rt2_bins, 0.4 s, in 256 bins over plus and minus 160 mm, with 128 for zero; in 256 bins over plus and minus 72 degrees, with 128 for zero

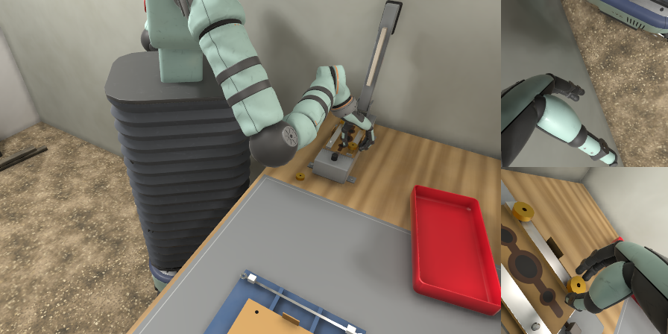R 423 -229 840, 0 2 -100, 91 -42 -1, 28, tips 13 19 104, 20 60 106, 5 60 105. L -103 383 500, -68 30 -67, -70 0 71, 81, tips 13 10 103, 18 -89 104, 3 -89 105. Base. Camera -2 -906 1366, 15 75 -64, 98 -17 3

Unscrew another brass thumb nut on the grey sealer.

0 128 128 128 128 128 92 166 128 128 128 128 128 128 128 128 128 128 128 128 128 128 128 0 128 128 128 128 128 128 128 128 128 128 128 128
